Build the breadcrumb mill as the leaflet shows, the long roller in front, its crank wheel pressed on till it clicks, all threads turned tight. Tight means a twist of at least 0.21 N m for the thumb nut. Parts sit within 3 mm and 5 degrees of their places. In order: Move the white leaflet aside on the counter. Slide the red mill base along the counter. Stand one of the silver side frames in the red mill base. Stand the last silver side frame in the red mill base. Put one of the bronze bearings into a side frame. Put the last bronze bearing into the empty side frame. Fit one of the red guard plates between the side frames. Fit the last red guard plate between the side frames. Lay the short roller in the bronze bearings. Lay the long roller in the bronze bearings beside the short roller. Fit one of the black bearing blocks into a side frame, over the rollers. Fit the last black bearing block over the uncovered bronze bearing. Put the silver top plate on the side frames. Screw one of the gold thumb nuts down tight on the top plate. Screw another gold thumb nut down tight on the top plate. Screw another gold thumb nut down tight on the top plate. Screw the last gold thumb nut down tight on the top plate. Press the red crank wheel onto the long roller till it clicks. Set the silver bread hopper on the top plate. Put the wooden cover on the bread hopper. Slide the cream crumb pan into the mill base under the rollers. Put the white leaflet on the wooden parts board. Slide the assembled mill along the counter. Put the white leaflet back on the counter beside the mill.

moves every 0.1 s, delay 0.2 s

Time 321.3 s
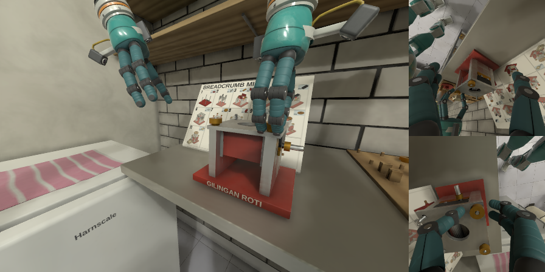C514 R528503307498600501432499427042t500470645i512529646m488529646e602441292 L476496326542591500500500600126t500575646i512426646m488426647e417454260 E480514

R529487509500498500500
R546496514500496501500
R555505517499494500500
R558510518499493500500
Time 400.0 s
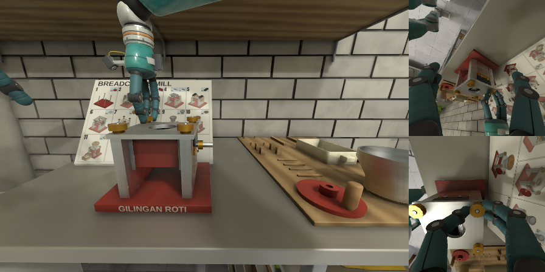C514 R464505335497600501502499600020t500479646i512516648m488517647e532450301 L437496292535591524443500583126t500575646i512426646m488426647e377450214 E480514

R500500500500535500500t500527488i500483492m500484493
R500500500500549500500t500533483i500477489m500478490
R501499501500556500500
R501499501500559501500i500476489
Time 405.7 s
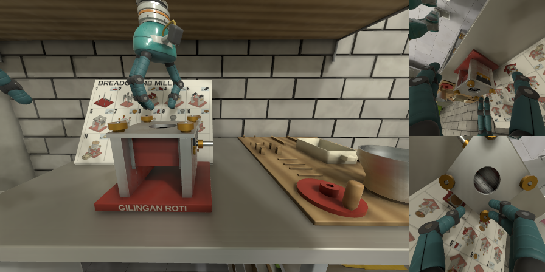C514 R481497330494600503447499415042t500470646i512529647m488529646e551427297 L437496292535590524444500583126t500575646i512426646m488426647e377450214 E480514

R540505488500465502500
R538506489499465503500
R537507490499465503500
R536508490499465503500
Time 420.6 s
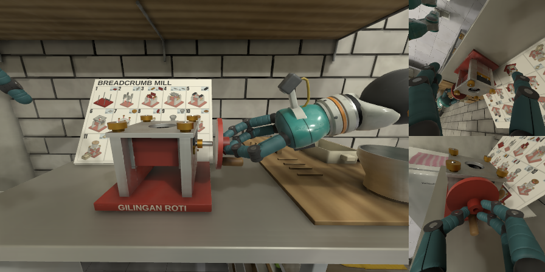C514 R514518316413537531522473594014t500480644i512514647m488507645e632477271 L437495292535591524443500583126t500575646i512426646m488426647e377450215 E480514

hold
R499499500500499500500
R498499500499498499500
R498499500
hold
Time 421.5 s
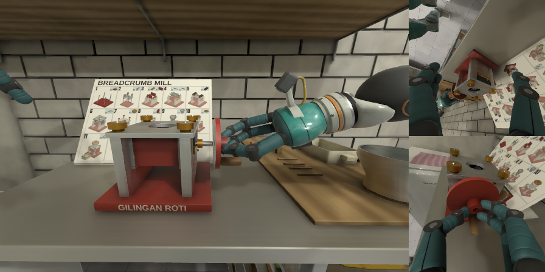C514 R512518316412538529520473594014t500480644i512514647m488507645e630476273 L437495292535591524444500583126t500575646i512426646m488426647e377450215 E480514

R496499500
R496499500
R497499499i500467480m500483491
R498499499
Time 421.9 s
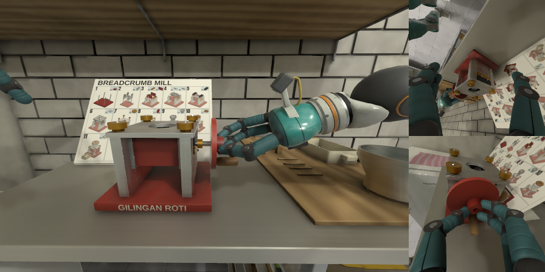C514 R510518316412538529520473594014t500480644i512514647m488507645e630478274 L437495292535591524444500583126t500575646i512426646m488426647e377450215 E480514

hold
hold
R496499500
R493499500
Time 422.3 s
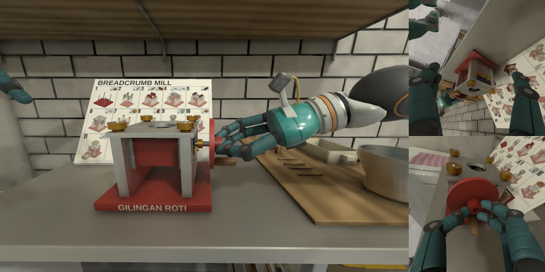C514 R510518315412538529520473594014t500480644i512514647m488507645e630479274 L437495292535591524444500583126t500575646i512426646m488426647e377450215 E480514

R492499500
R492499500
R492499500
R492499499500499500500
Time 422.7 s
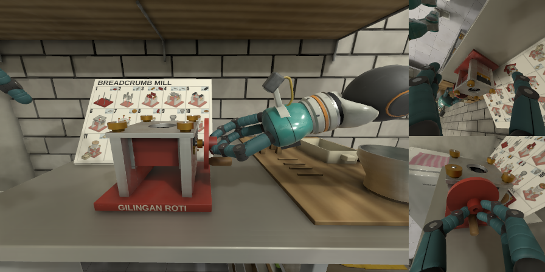C514 R507518316413539529520473594014t500480644i512514647m488507645e628483276 L437495292535591524443500583126t500575646i512426646m488426647e377450215 E480514

R489499499
R486499499
Rt500530484i500473486m500482490
hold
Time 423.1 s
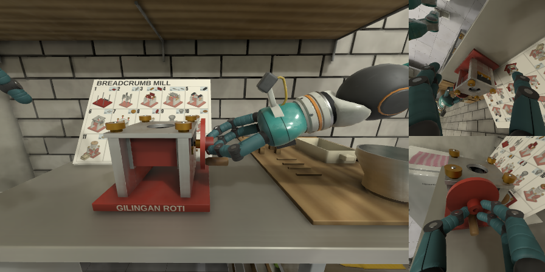C514 R506518316413539529520473594014t500479644i512514647m488507644e626484277 L437495292535591524443500583126t500575646i512426646m488426647e376450215 E480514

hold
R489498499
R491498499
R494498499
R496498499
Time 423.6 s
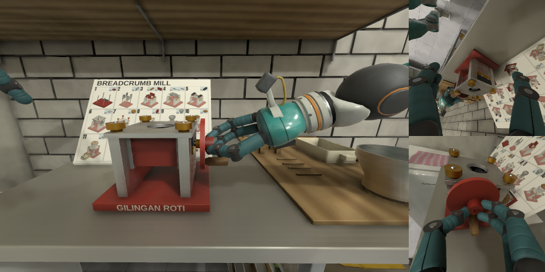C514 R506518316413539530520473594014t500481644i512515647m488508644e626485277 L437495292535591524444500583126t500575646i512426646m488426647e376450215 E480514

R498498499
R500498499
R502498499
R504498499
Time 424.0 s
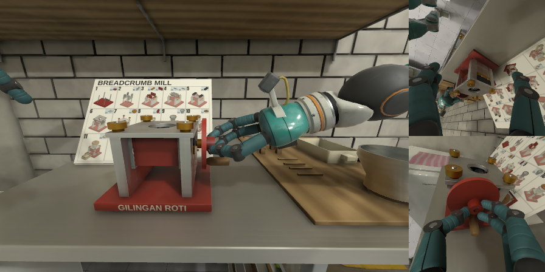C514 R507518316413539529519473594014t500481644i512515647m488508644e628483276 L437495292535591524444500583126t500575646i512426646m488426647e377450214 E480514

R504499500
hold
hold
R502499499
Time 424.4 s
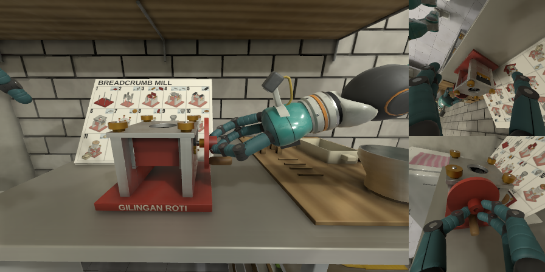C514 R508518316412539529519473594014t500481644i512515647m488508644e628482275 L437495292535591524444500583126t500575646i512426646m488426647e377450215 E480514

Re499491501
Re498484503
R502499499e497481504
R502500499e499482503
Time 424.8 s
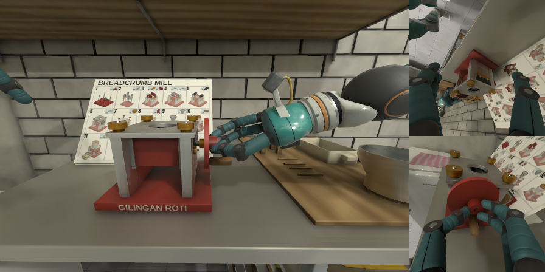C514 R507518316412538529519473594014t500481644i512515647m488508644e628479276 L437495292535591524444500583126t500575646i512426646m488426647e377450214 E480514

Re498484503
R502500499499500500500
Re498487502
hold
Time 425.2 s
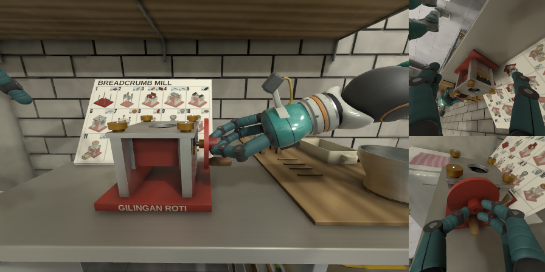C514 R507518316412538529520473594014t500481644i512515647m488508644e627474278 L437496292535591524443500583126t500575646i512426646m488426647e377450215 E480514

R502500499500499499500e498488502
Re498488502
R501501499t500518493i500482493m500488495
R498501499t500503499i500497499m500498499
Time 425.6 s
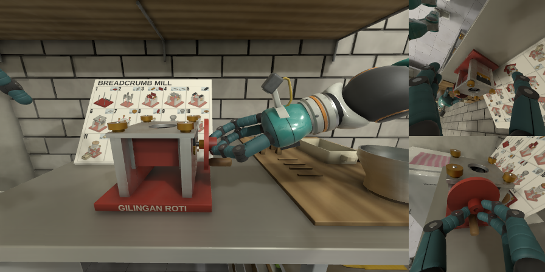C514 R507518316412538529519473594014t500481644i512515647m488508644e626470279 L437496292535591524443500583126t500575646i512426646m488426647e377450215 E480514

R495501498t500499500i500501500m500501500
Rt500497500i500502500m500503500
Rt500496500i500502499m500504500
Rt500493500i500507499m500510501
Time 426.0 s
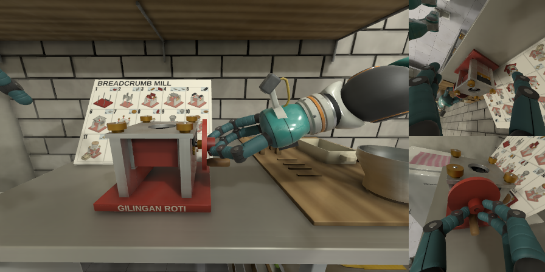C514 R506518316412538529519473594018t500479644i512518648m488509644e625470280 L437496292535591524443500583126t500575646i512426646m488426647e377450215 E480514

R499500500t500485501i500518498m500526502
Rt500475501i500527498m500535502
R503499500t500464500i500527499m500537500
R510496499500498501500t500456498i500526500m500530500
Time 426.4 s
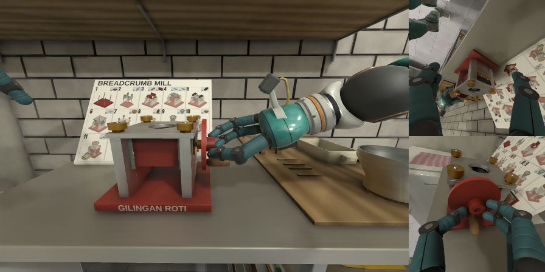C514 R507518316412539529519473594055t500465644i512538646m488536646e625470280 L437496292535591524444500583126t500575646i512426646m488426647e377450214 E480514

R517494500500493503500t500451491i500522501m500524501
R522492502501484506500t500479499i500518501m500518501e510492486
R527491502503478508500t500497502i500515500m500514500
R533489502506477505500
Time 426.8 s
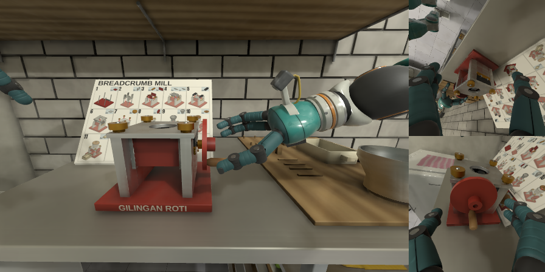C514 R513515316408534518509473596126t500417640i512563647m488564647e628466275 L437496292535590524444500583126t500575646i512426646m488426647e377450215 E480514

R534486501513479502500t500506503
R531488498523484496500t500504501
R527492497530487492500
R525494497532487490500
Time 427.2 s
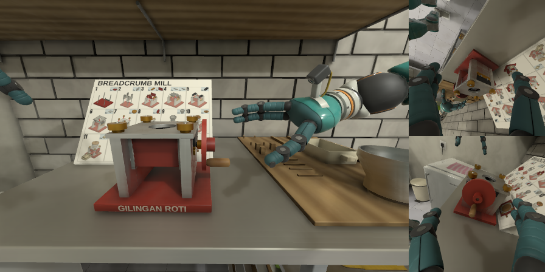C514 R526510315405533497481455587126t500425645i512572647m488572647e631461270 L437496292535591524444500583126t500575646i512426646m488426647e377450214 E480514

R523496498532485490500
R521497498532484491500
R520498498531483491500
R520498498530482490500
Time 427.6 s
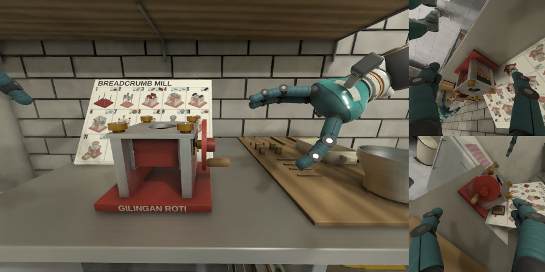C514 R538509314413550497454423545126t500427645i512572647m488572647e632453264 L437496292535591524443500583126t500575646i512426646m488426647e377450214 E480514

R519497498529481490500
R518497498528479490500
R518497498527478490500
R518498498526477490500
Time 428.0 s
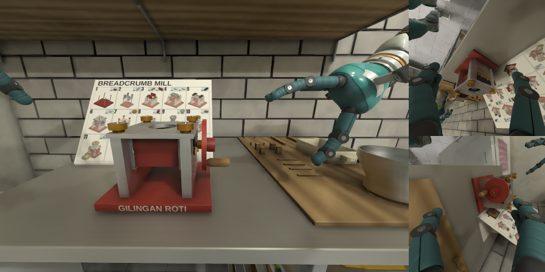C514 R545508313422562497438422501126t500427645i512572647m488572647e633447259 L437496292535591524444500583126t500575646i512426646m488426647e377450215 E480514

R517498498526476490500
R517497498525475490500
R517497498523474489500
R517498498522473489500
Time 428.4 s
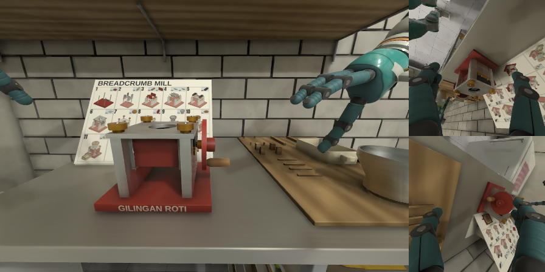C514 R554507312435576499437445445126t500427645i512572647m488572647e633443255 L437496292535591524444500583126t500575646i512426646m488426647e377450215 E480514

R517498499521472490500
R517498499519471490500
R517497498518470489500
R517498498517470489500
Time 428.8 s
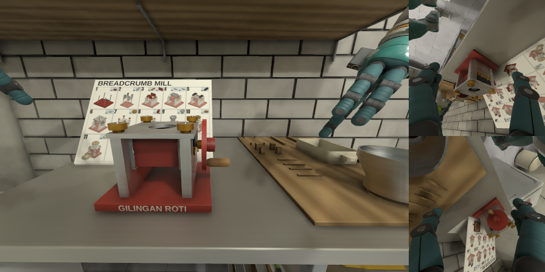C514 R561506311450586499461476411126t500427645i512572647m488572647e633441253 L437496292535591524444500583126t500575646i512426646m488426647e377450215 E480514

R517498498516469489500
R517498498514468490500
R518497498513468490500
R519498498511467489500
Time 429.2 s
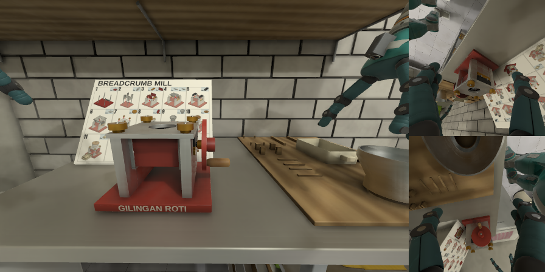C514 R568506311463593500499499400126t500427645i512572647m488572647e633440251 L437496292535591524444500583126t500575646i512426646m488426647e377450214 E480514

R519498498510466488500
R519498498509466489500
R520497498507466489500
R521498498505466489500
